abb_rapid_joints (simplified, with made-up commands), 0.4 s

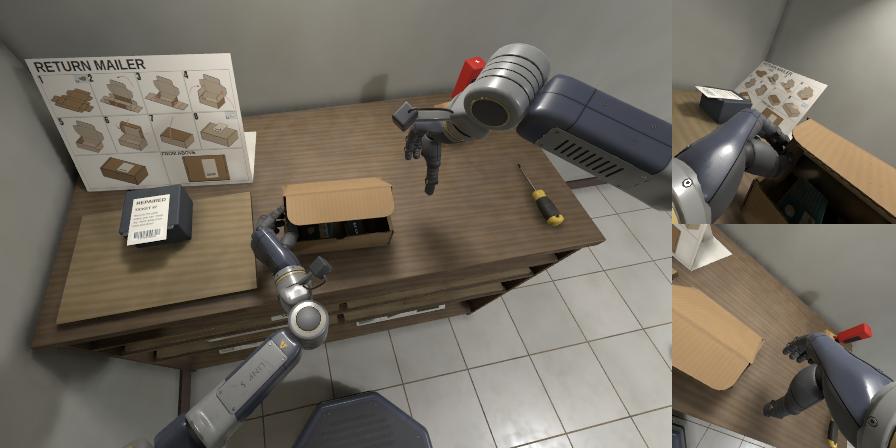R joints 36 94 -86 80 74 -76 47, 590 -170 1036, -18 0 -98, 98 -3 -18, 83, tips 15 -2 125, 21 96 125, 4 96 125, -12 96 122, -28 97 106. L joints 38 34 -95 86 -54 -67 157, 604 95 929, 87 -35 -34, -45 -83 -31, 2, tips 16 -37 124, 22 -56 127, 4 -53 125, -12 -46 121, -28 -49 110. Torso joints 594. Base. Camera 260 64 1473, 48 -11 -87, -19 -98 2
T_ROB_R: MoveAbsJ [36.3,94.4,-85.6,79.9,73.9,-76.4,46.8], v10, fine, tool0;
T_ROB_R: g_MoveTo 82.9;
T_ROB_R: Set_thumb [14.8,-1.9,124.8];
T_ROB_R: Set_index [20.9,96.1,125.1];
T_ROB_R: Set_middle [3.8,95.8,125.1];
T_ROB_R: Set_ring [-12.1,96.4,121.8];
T_ROB_R: Set_little [-27.6,97.0,106.1];
T_ROB_L: MoveAbsJ [37.8,33.9,-95.1,86.4,-53.6,-67.1,157.3], v10, fine, tool0;
T_ROB_L: g_MoveTo 2.1;
T_ROB_L: Set_thumb [16.5,-37.2,123.8];
T_ROB_L: Set_index [22.0,-56.0,127.2];
T_ROB_L: Set_middle [4.0,-52.5,124.7];
T_ROB_L: Set_ring [-12.2,-46.1,121.1];
T_ROB_L: Set_little [-27.9,-49.2,109.6];
Set_torso [593.8];
Set_base [0.0,0.0,0.0];

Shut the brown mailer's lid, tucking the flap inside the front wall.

T_ROB_R: MoveAbsJ [23.4,95.2,-86.9,74.9,72.8,-79.5,56.2], v300, fine, tool0;
T_ROB_R: g_MoveTo 83.4;
T_ROB_R: Set_thumb [14.9,-1.9,124.8];
T_ROB_R: Set_index [21.0,96.6,125.1];
T_ROB_R: Set_middle [3.8,95.7,124.9];
T_ROB_R: Set_ring [-12.1,96.5,121.8];
T_ROB_R: Set_little [-28.0,96.6,106.2];
T_ROB_L: MoveAbsJ [37.8,34.0,-95.0,86.6,-53.3,-67.2,156.8], v10, fine, tool0;
T_ROB_L: g_MoveTo 0.6;
T_ROB_L: Set_thumb [14.8,-42.4,122.1];
T_ROB_L: Set_index [20.9,-46.6,124.2];
T_ROB_L: Set_middle [4.0,-51.8,123.9];
T_ROB_L: Set_ring [-11.7,-45.7,121.2];
T_ROB_L: Set_little [-28.0,-49.2,109.6];
Set_torso [591.6];
